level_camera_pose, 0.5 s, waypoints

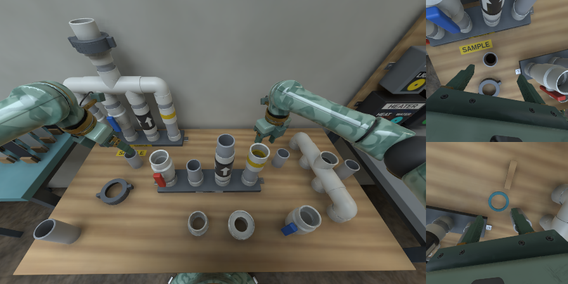R 197 449 372, -2 100 0, 90 1 44, 61. L -311 386 309, 12 96 24, 90 -1 -43, 94. Base. Head 0 50. Camera 1273, 0 77 64, 100 0 0
R549612343498600500590501544061 L422596327512596524590499457094 B500500500 E500500

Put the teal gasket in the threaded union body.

R551626343499600501586501551090
